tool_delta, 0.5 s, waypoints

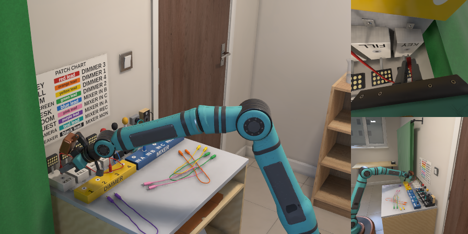R -424 869 1406, -80 58 14, -17 0 -99, 12. Camera 949, 1 41 91, 100 -2 0

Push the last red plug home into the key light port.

R505500504500499500488
